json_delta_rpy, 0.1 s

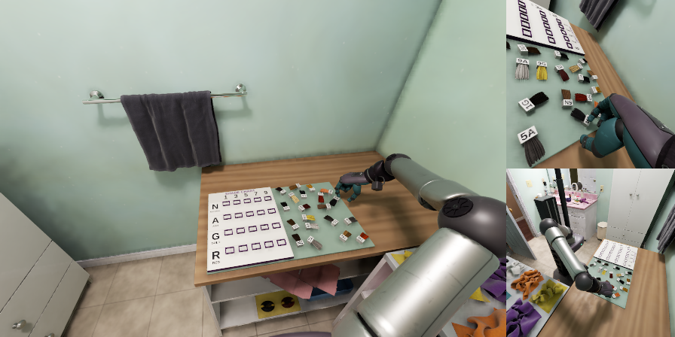R 576 -274 50, 0 0 -100, 69 72 0, 16, tips 15 25 124, 15 68 125, 7 43 74, -10 40 66, -22 39 60. Base. Camera 29 145 639, 79 -6 -61, -7 -100 0

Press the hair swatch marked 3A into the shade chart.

{"arm": {"position": {"x": 6.7, "y": 2.2, "z": 2.0}, "rotation": {"roll": 0.0, "pitch": -0.2, "yaw": -0.8}}}
